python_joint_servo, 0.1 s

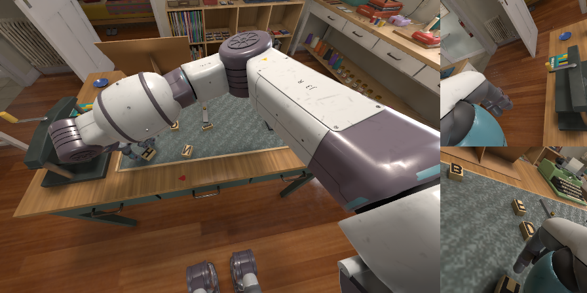R joints 115 -2 -103 99 60 -108 141, 597 212 54, -1 0 -100, 77 -64 0, 37, tips 22 18 153, 22 98 155, 9 54 93. L joints 146 115 -75 137 82 -99 44, 370 563 395, 0 0 -100, -88 -48 0, 119, tips 22 14 152, 30 -130 154, 6 -130 154. Torso joints 387. Base. Camera 220 -16 563, 53 -12 -84, -23 -97 0
right.servo_j([2.006, -0.038, -1.799, 1.727, 1.041, -1.883, 2.463])
right.gripper.move(0.037)
right.move_thumb(0.022, 0.018, 0.153)
right.move_index(0.022, 0.098, 0.155)
right.move_middle(0.009, 0.054, 0.093)
left.servo_j([2.545, 2.013, -1.301, 2.389, 1.435, -1.725, 0.768])
left.gripper.move(0.119)
left.move_thumb(0.022, 0.014, 0.152)
left.move_index(0.030, -0.130, 0.154)
left.move_middle(0.006, -0.130, 0.154)
torso.move(0.387)
base.move(0.000, 0.000, 0.000)

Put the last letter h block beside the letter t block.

right.servo_j([1.969, -0.035, -1.792, 1.722, 0.998, -1.894, 2.455])
right.gripper.move(0.038)
left.servo_j([2.545, 2.013, -1.300, 2.388, 1.436, -1.726, 0.768])
